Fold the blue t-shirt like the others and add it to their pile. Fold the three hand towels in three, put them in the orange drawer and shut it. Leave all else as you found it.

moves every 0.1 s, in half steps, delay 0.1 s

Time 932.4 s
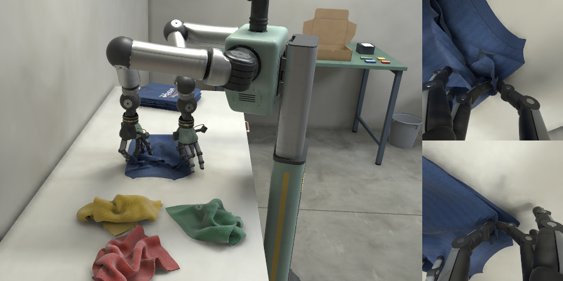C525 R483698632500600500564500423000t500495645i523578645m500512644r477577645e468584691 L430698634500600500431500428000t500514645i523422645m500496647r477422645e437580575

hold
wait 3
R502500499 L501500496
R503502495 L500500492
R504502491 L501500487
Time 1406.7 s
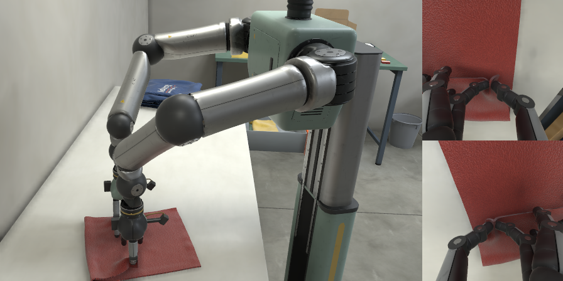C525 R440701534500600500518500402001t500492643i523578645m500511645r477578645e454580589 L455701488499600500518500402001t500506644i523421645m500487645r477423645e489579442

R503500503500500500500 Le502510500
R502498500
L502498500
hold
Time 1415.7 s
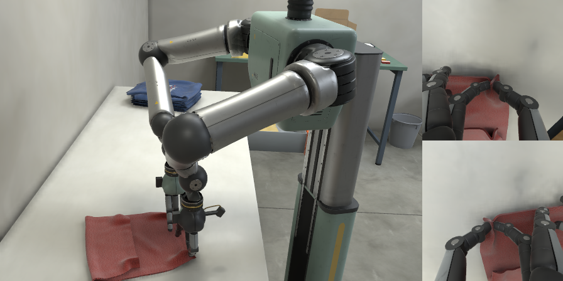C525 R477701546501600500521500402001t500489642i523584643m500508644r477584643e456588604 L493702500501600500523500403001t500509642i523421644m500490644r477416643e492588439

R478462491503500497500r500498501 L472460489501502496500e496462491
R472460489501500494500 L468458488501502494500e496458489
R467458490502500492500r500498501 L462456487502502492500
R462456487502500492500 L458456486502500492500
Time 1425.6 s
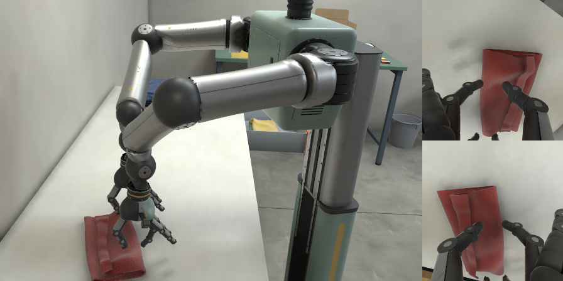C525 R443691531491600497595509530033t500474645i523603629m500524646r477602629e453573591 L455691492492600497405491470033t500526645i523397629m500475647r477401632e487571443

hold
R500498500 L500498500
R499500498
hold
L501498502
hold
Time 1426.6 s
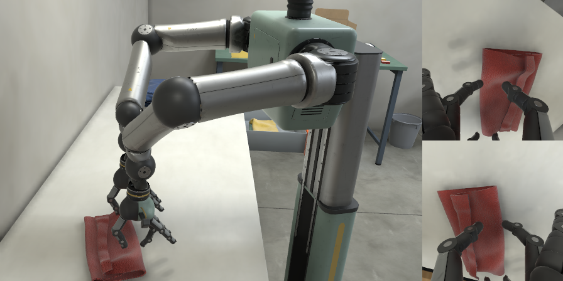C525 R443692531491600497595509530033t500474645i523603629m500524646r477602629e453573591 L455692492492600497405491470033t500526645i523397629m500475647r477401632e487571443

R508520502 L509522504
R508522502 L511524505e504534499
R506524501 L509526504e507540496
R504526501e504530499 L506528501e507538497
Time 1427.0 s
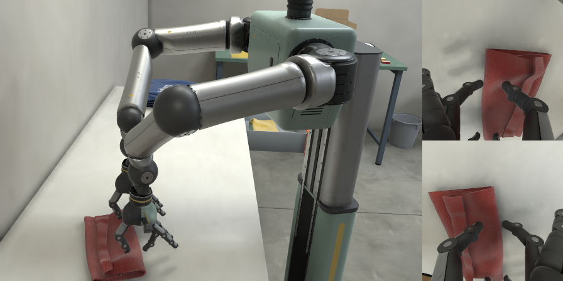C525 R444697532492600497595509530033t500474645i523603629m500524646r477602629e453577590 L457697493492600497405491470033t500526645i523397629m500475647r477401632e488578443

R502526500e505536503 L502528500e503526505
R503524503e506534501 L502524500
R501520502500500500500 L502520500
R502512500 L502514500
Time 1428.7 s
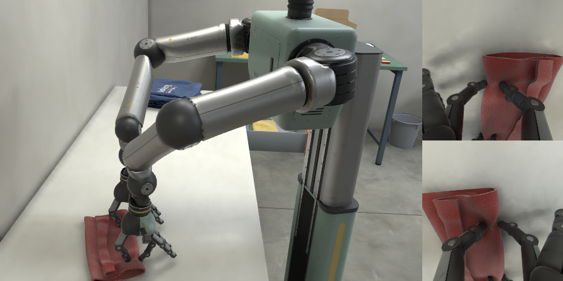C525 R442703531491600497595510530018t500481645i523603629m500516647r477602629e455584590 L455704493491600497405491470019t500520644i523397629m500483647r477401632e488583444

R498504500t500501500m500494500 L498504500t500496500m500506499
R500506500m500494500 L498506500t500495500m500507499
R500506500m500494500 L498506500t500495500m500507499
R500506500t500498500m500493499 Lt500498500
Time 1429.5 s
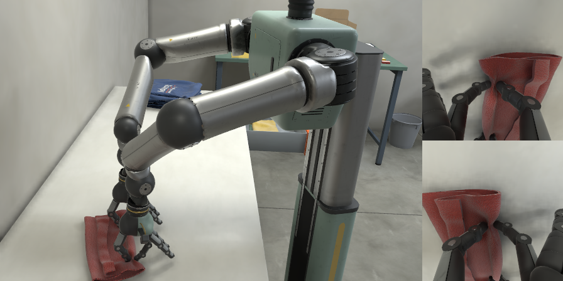C525 R441703531491600497595509530008t500482644i523603629m500508648r477602629e455584589 L454704492491600497405490470004t500514644i523398630m500493646r477401633e488583445

Rt500522490i500494505m500467478r500495504 Li500506505r500506505
Rt500526487m500462472r500493506 Li500506505r500506505
Ri500494505m500463473r500494505 Lt500476487i500506505m500534476r500505504
Ri500494505r500494505 Li500507505
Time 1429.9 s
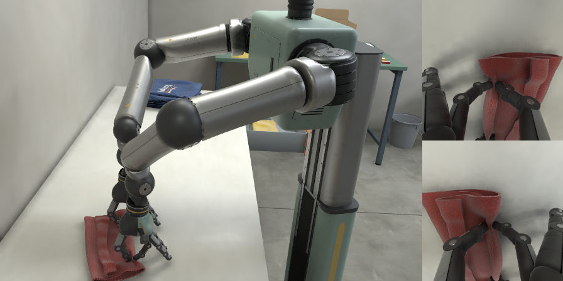C525 R441703531491600497595509530004t500485643i523597634m500506646r477598634e455584589 L454704492491600497405491470002t500513644i523405636m500494645r477408638e488583445

Ri500493505r500494505 Lr500503502
Ri500493505r500494504
Li500502501
Ri500495503r500497502 Li500502501
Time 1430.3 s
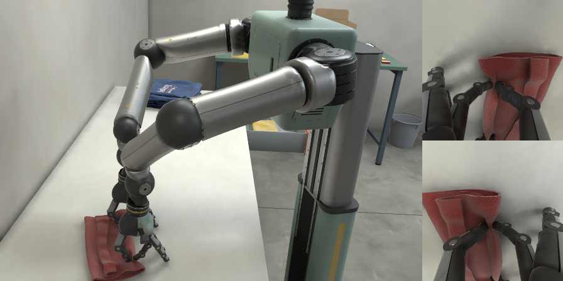C525 R441703531491600497595509530003t500485643i523590639m500506646r477590639e455584589 L454704492491600497405491470002t500513644i523411640m500494645r477413641e488583445

R501502502r500495503 L504502499i500502501
R500496500 L502496499i500503502
R498486500500500498500i500497502r500497502 L500488498500502498500i500504502
R496476499i500497502r500498501 L497478497
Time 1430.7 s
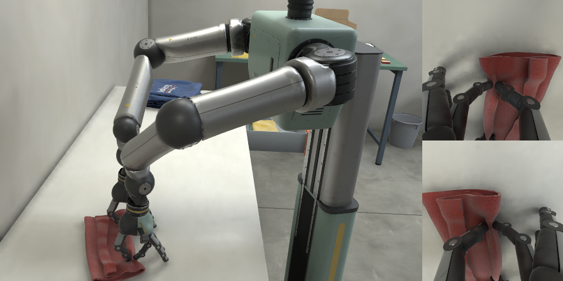C525 R441703531491600497595509530003t500485643i523586642m500506646r477586642e455584589 L454703492491600497405491470001t500513644i523414642m500494645r477413642e488583444

R494468499501500496500r500498501 L492466498501500496500i500502501
R494460499i500499500r500499500 L492458498i500502501
R490454498500502498500i500501499r500499501 L490454498501500496500i500503501
R491452496501502496500i500501499r500498501 L491452496501502496500i500502501
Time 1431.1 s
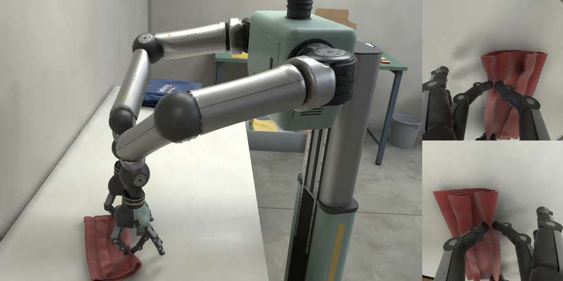C525 R439694530494600498595507529003t500485643i523583643m500506646r477584643e454578591 L452695492494600498405494471001t500513644i523418644m500494645r477413642e488577443

R488454497i500498501 L486452497i500502501
R488454497503502497500r500501499 L484454498500502498500i500502501
R486454497r500500499 L484456498501502496500
R486454499501502496500i500498501r500499500 L482454498
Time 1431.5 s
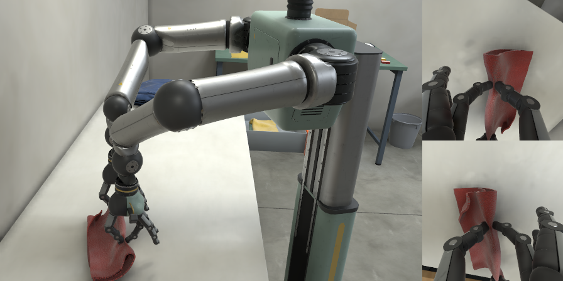C525 R436686529496600499596504529003t500485643i523582644m500506646r477583643e453574591 L449686491496600498404495472001t500512644i523420645m500494645r477413642e488572442

R485454501r500497501 L482454498500502498500e496466507
R490454500500502498500r500496502 L486454499500502498500i500501500e494466507
R494452499500504498500i500499500 L490454500501502496500e497474503
R498454500500504498500r500497501e499468498 L494452499500502498500i500501500
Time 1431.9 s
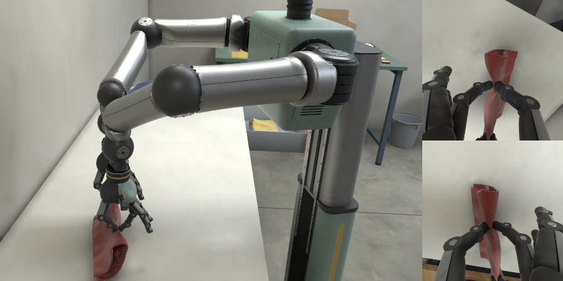C525 R433676529498600499596503527003t500486643i523581644m500506646r477580644e453568592 L445676491498600499404498473001t500512643i523422645m500494645r477413642e487565442

R502454500500504498500i500499500e500468500 L497452497500504498500
R504452499502504499500i500498501 L499452498500504498500
R506456499 L500456498500504498500
R506460499500502498500 L500458500
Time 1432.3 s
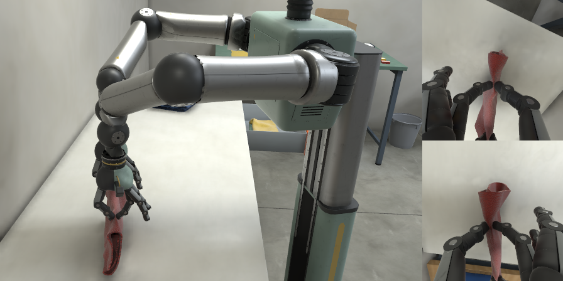C525 R433666529499600500597501525003t500486643i523579645m500506646r477577645e453561592 L444666490499600500403499476001t500512643i523422645m500494645r477413642e488560441

R508468502 L502466499500502498500
R506474501500502498500 L502474499
R506482499 L502482500
hold
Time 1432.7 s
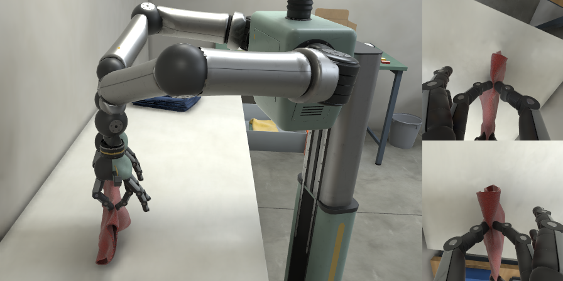C525 R434660529500600500597500523003t500486643i523578645m500506646r477577645e453557593 L443660490500600500403500477001t500512643i523422645m500494645r477413642e489555440

hold
hold
hold
hold
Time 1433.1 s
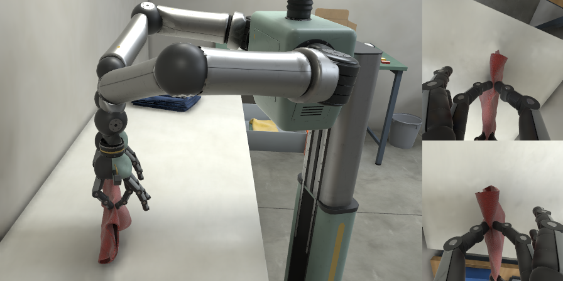C525 R434660529500600500597500523003t500486643i523578645m500506646r477577645e453557593 L443659490500600500403500477001t500512643i523422645m500494645r477413642e489555440

hold
hold
hold
hold
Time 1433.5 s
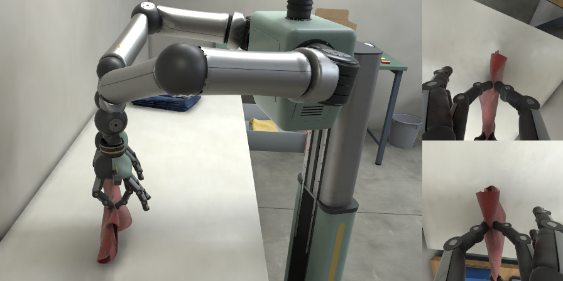C525 R434660529500600500597500523003t500486643i523578645m500506646r477577645e453557593 L443659490500600500403500477000t500512643i523422645m500494645r477413642e489555440

hold
hold
hold
hold
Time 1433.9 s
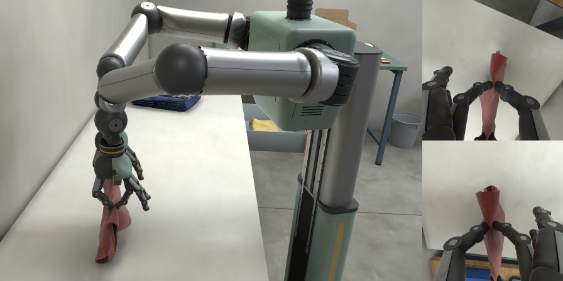C525 R434660529500600500597500523003t500486643i523578645m500506646r477577645e453557593 L443660490500600500403500477000t500512643i523422645m500494645r477413642e489555440

hold
hold
hold
hold
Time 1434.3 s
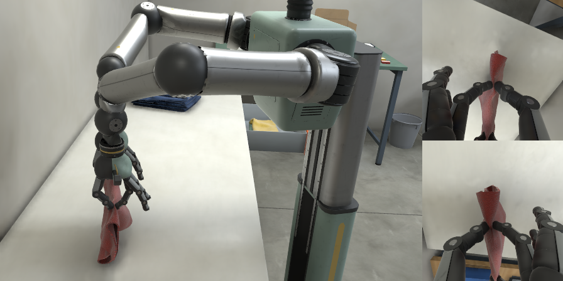C525 R434660529500600500597500523003t500486643i523578645m500506646r477577645e453557593 L443660490500600500403500477000t500512643i523422645m500494645r477413642e489555440

hold
hold
hold
hold
hold
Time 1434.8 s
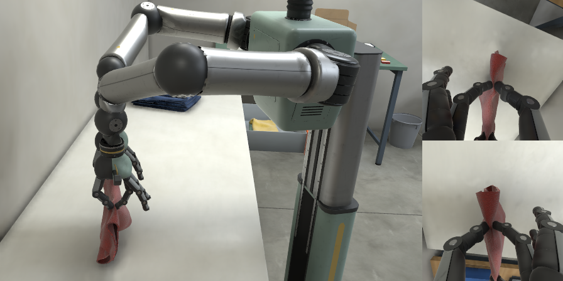C525 R434660529500600500597500523003t500486643i523578645m500506646r477577645e453557593 L443660490500600500403500477000t500512643i523422645m500494645r477413642e489555440

hold
hold
hold
hold
hold
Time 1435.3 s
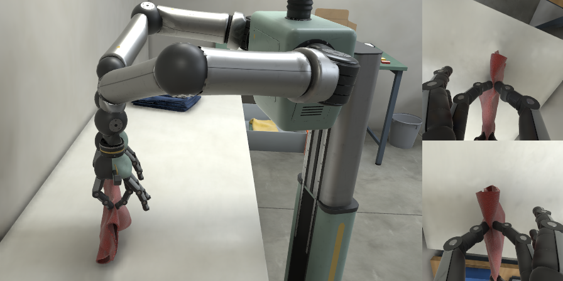C525 R434660529500600500597500523003t500486643i523578645m500506646r477577645e453557593 L443660490500600500403500477000t500512643i523422645m500494645r477413642e489555440

hold
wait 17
Le499490506
Le497480512
Le496476516
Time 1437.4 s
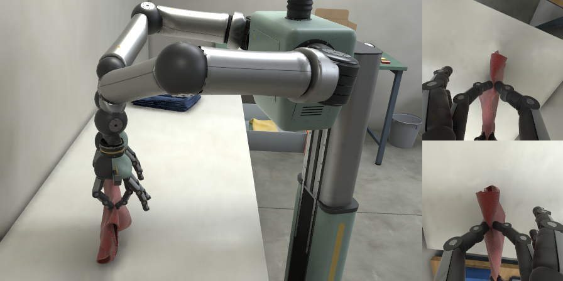C525 R434660529500600500597500523003t500486643i523578645m500506646r477577645e453557593 L443660489500600500403500477000t500512643i523422645m500494645r477413642e489554441

Le496478516
L502496500496500499500
R502498500503502503500 L504496501492500498500
R502498500505502503500 L502496499490500498500
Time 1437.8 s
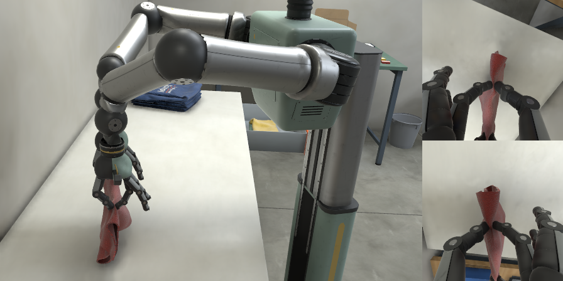C525 R434660529500600500597500523003t500486643i523578645m500506646r477577645e453557593 L443659490500600499403500477000t500512643i523422645m500494645r477413642e488549444

R502498500506500501500 L502496499488500497500
R503498503506500501500 L502496499486500499500
R504498501504500501500 L502496500486500499500
R504498501504500501500 L502496500490500498500
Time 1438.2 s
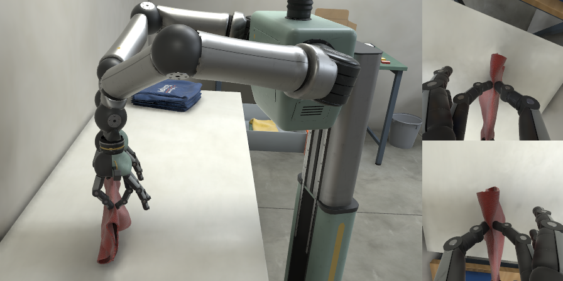C525 R434660529499600504597500523003t500486643i523578645m500506646r477577645e453557590 L444659489502600490403500477000t500512643i523422645m500494645r477413642e486548449

R502498500504500501500 L504496501492500498500
hold
hold
hold
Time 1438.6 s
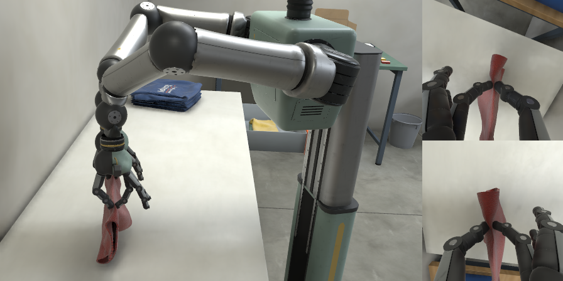C525 R434660529498600507597500523003t500486643i523578645m500506646r477577645e453556588 L444659489503599484403499477000t500512643i523422645m500494645r477413642e485548454

hold
hold
hold
hold
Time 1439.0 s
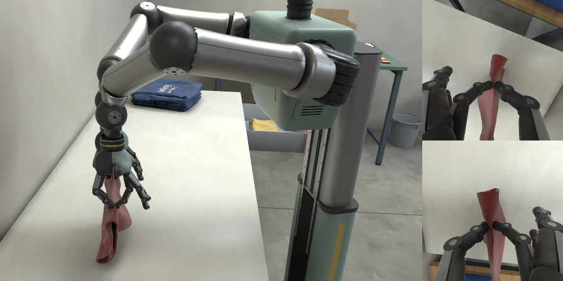C525 R434660529498600507597500523003t500486643i523578645m500506646r477577645e453556588 L444659489503599484403499477000t500512643i523422645m500494645r477413642e485548454

hold
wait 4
R508504502 L506506501502500500500
R512512503 L510514502
R518522504498500500500 L518524504504500501500
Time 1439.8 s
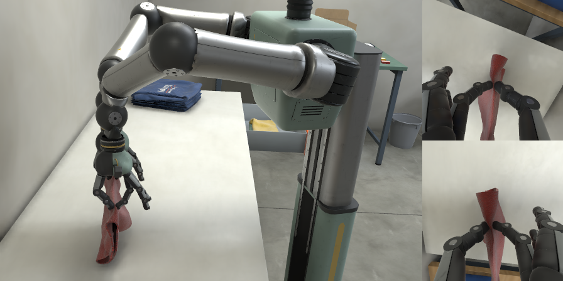C525 R435661529498600507597500523003t500486643i523578645m500506646r477577645e453557589 L445660489503599485403500477000t500512643i523422645m500494645r477413642e485549453

R523528505496500499500 L521530505506500501500
R531536507 L527538508508500502500
R535540508496500499500 L533542510508500502500
R537542509496500499500 L537544509508500502500
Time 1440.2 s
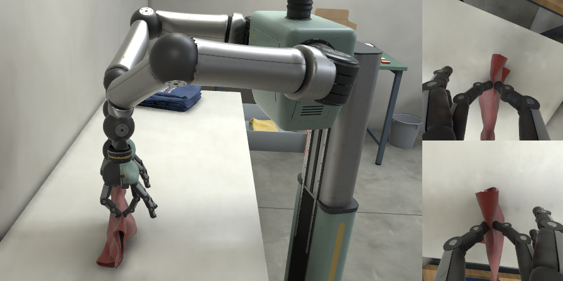C525 R441669531499600504597500523003t500486643i523578645m500506646r477577645e453562591 L450668491502600490403500477000t500512643i523422645m500494645r477413642e485554449

R537542509496500499500 L539544507508500502500
R539542511496500499500 L539542509508500502500
R540542511 L541542510508500502500
R540542511498500500500 L541542508506500501500e503524486
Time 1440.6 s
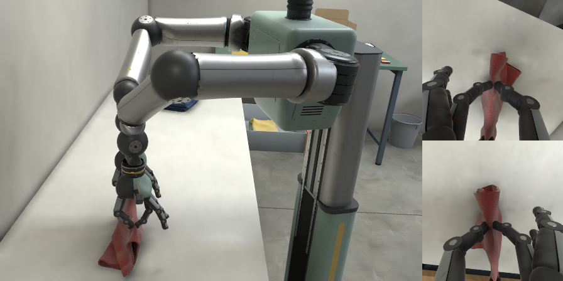C525 R448677532500600502597500523003t500486643i523578645m500506646r477577645e453567594 L457677493501600495403500477000t500512643i523422645m500494645r477413642e486559445

R541540510496500499500 L539540507505500503500
R541540510 L541540510505500503500e505534487
R542540512 L543542510504500501500e511552478
R541536510 L541538510e510550482
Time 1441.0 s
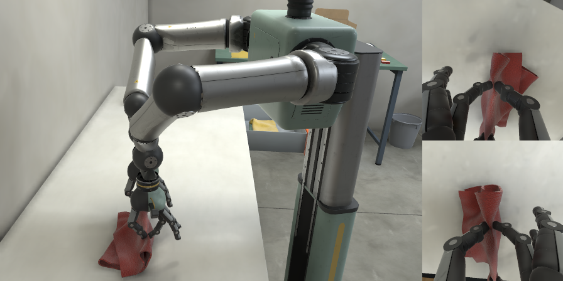C525 R456686534500600500597500523003t500486643i523578645m500506646r477577645e453573596 L465686494500600499403500477000t500512643i523422645m500494645r477413642e487565442

R541536510 L541538510
R541538510 L545538510
R542538512e504524493 L545536510
R539532509e503520495 L537532511
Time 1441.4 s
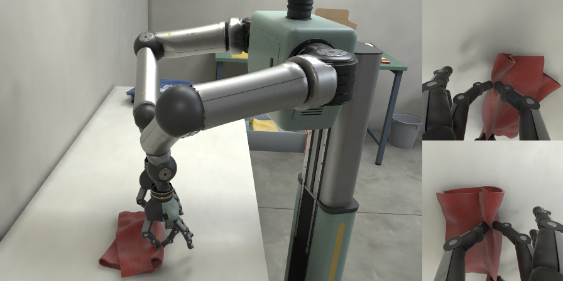C525 R466696537500600500597500523003t500486643i523578645m500506646r477577645e454581595 L475696497500600500403500477000t500512643i523422645m500494645r477413642e489576440

R533526508 L531528507
R523518505 L525520506
R518514504 L519512505
R510506502
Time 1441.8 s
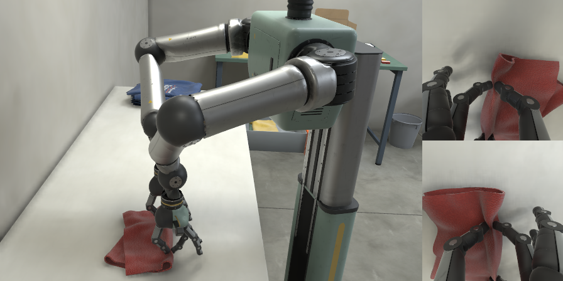C525 R471700538500600500597500523003t500486643i523578645m500506646r477577645e455585595 L480700498500600500403500477000t500512643i523422645m500494645r477413642e489580441

L504502501
hold
hold
hold
R506500501m500464474
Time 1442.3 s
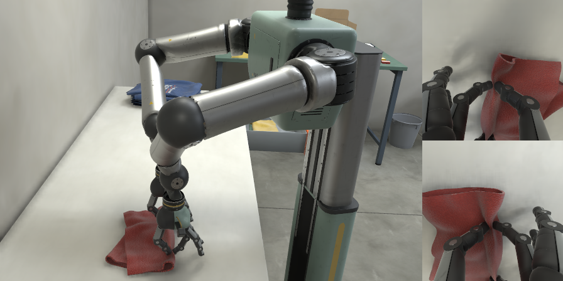C525 R472701538500600500597500523003t500486643i523578645m500506646r477577645e455585595 L481701498500600500403500477000t500512643i523422645m500494645r477413642e489581441

R508500502t500516493i500506497m500474483r500507497
R510500502t500503499i500517490m500495495r500517491
R510500502t500494501i500518489m500512500r500519489
R510500502t500492502m500514500r500516489 L502498500
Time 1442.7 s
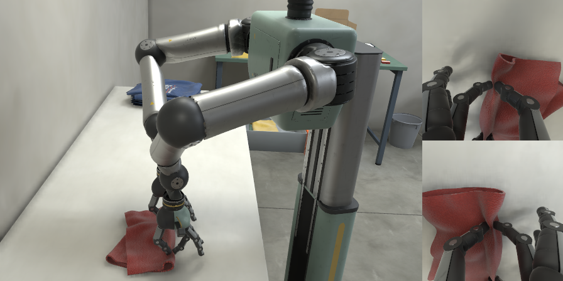C525 R473701538500600500597500523005t500486643i523587640m500509646r477588640e455585595 L481701498500600500403500477000t500512643i523422645m500494645r477413642e489581441

R510500502t500491502i500512491m500513500r500511491
Rm500508500r500507494
Rt500498500m500502500
Rm500499500
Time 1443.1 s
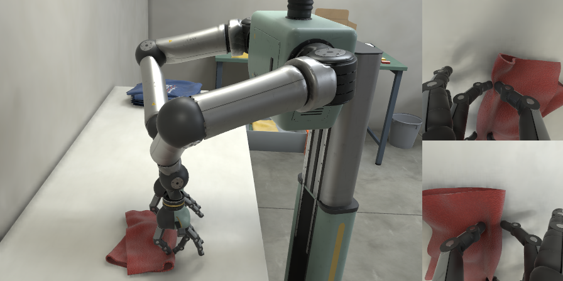C525 R474701538500600500597500523027t500478645i523602630m500522646r477602630e455586595 L481701498500600500403500477000t500512643i523422645m500494645r477413642e489581441

Rt500503499m500496499
Rt500507498i500498502m500490497r500496504
R501490502499500504500t500511496i500494505m500484494r500494505
R503482505499500506500t500510497i500492506m500487496
R504476507499500506500t500505499i500493506m500495499r500494505
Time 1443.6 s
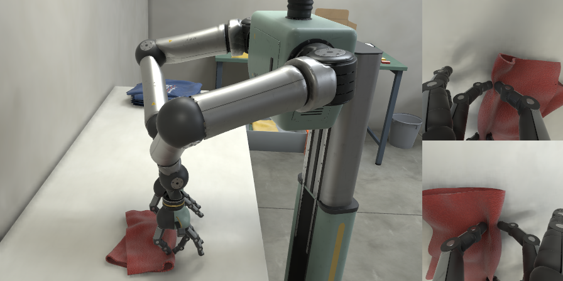C525 R474700538499600500597501523013t500483643i523600631m500513644r477600632e455585595 L481701498500600500403500477000t500512643i523422645m500494645r477413642e489581441

R504478511499500506500t500502501i500494505m500499501r500494505
R500484516499500506500t500500501i500493504m500501501r500493505
R499492520i500497502m500502501r500497502
R498496526t500500501i500502498r500502498
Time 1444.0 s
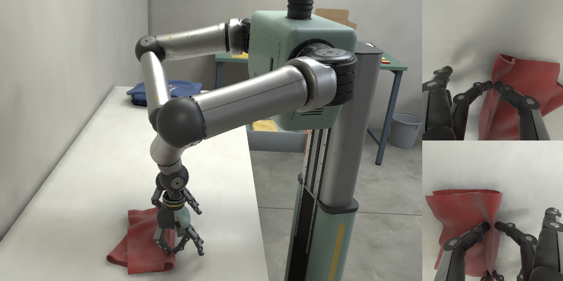C525 R474696541495600498597506523008t500486643i523590639m500512644r477591639e454582599 L481701498500600500403500477000t500512643i523422645m500494645r477413642e489581441

R497498530t500495502i500515488m500506502r500512490
R498498528t500492502m500507502r500510492
R497498520t500493501r500509493
hold
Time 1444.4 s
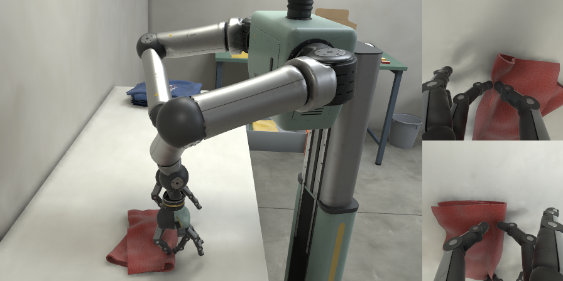C525 R473696546495600498597506523016t500483645i523596635m500516646r477599632e455582604 L481701498500600500403500477000t500512643i523422645m500494645r477413642e489581441

hold
R510500500m500501500
R518502502i500503497
R526506504
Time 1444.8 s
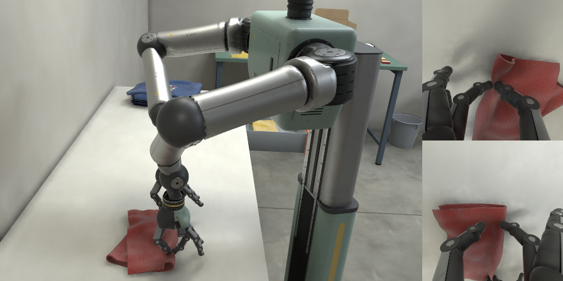C525 R473696548495600498597506523023t500479645i523600631m500519647r477603629e455582605 L481701498500600500403500477000t500512643i523422645m500494645r477413642e489581441

R526508502i500503497
R520512501
R512516501
R506520501
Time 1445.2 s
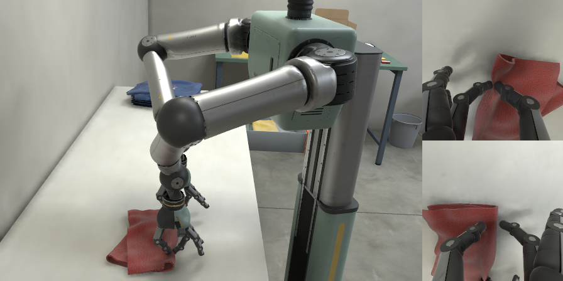C525 R478698548495600498597506523024t500478645i523600631m500520647r477603629e455584604 L481701498500600500403500477000t500512643i523422645m500494645r477413642e489581441

R504522501
R502522499
R502518499
R502510500
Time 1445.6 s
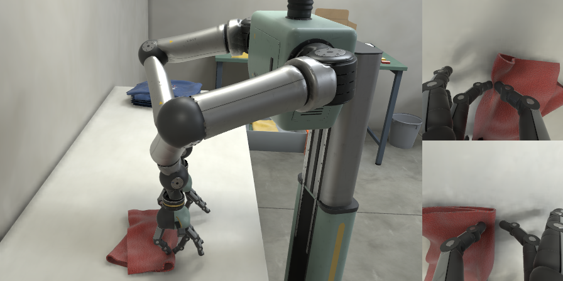C525 R479703548495600499597506523023t500479645i523600631m500520647r477603629e456588604 L481701498500600500403500477000t500512643i523422645m500494645r477413642e489581441

hold
Rt500498501
hold
Rt500499501i500502498m500498500
Rt500502501m500495500
R502506500t500503501
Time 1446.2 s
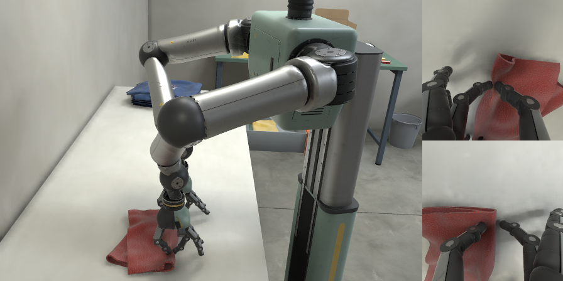C525 R478703548494600498597507523022t500480644i523600631m500520647r477603629e456588604 L481701498500600500403500477000t500512643i523422645m500494645r477413642e489581441

Rm500495500
R502508500t500503501i500503497m500495500
R502508500t500498501m500495500
Rm500495500
